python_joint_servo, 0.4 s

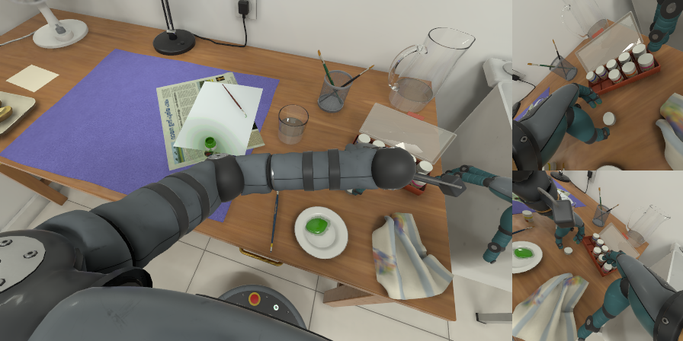R joints 70 91 -80 109 109 -46 -12, 391 -293 864, -11 24 -97, 91 42 0, 96, tips 15 -30 112, 21 123 113, 3 123 114, -13 123 111, -29 119 91. L joints 55 -6 -71 84 15 -95 72, 453 -120 805, 0 0 -100, -100 0 0, 50, tips 15 -14 125, 24 -79 126, 6 -79 126, -10 -40 66, -21 -39 59. Torso joints 655. Camera 119 19 1282, 50 17 -85, 32 -95 0
right.servo_j([1.223, 1.585, -1.395, 1.908, 1.901, -0.800, -0.203])
right.gripper.move(0.096)
right.move_thumb(0.015, -0.030, 0.112)
right.move_index(0.021, 0.123, 0.113)
right.move_middle(0.003, 0.123, 0.114)
right.move_ring(-0.013, 0.123, 0.111)
right.move_little(-0.029, 0.119, 0.091)
left.servo_j([0.953, -0.101, -1.236, 1.472, 0.258, -1.664, 1.250])
left.gripper.move(0.050)
left.move_thumb(0.015, -0.014, 0.125)
left.move_index(0.024, -0.079, 0.126)
left.move_middle(0.006, -0.079, 0.126)
left.move_ring(-0.010, -0.040, 0.066)
left.move_little(-0.021, -0.039, 0.059)
torso.move(0.655)

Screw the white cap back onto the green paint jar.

right.servo_j([1.220, 1.586, -1.396, 1.916, 1.896, -0.795, -0.196])
right.move_middle(0.004, 0.123, 0.114)
right.move_ring(-0.013, 0.123, 0.110)
right.move_little(-0.029, 0.119, 0.090)
left.servo_j([0.952, -0.095, -1.233, 1.481, 0.259, -1.666, 1.248])
left.move_index(0.024, -0.080, 0.126)
left.move_ring(-0.010, -0.040, 0.065)
left.move_little(-0.022, -0.040, 0.059)
